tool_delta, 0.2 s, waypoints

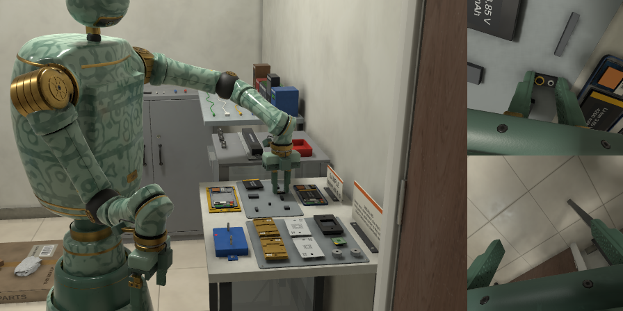R -184 612 926, -7 100 2, 28 0 96, 110. L 146 588 1473, 0 100 0, 97 0 25, 27. Base. Camera 604, 0 31 95, 100 1 0

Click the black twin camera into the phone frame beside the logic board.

R500500500 L500499501500500500496 B500500500
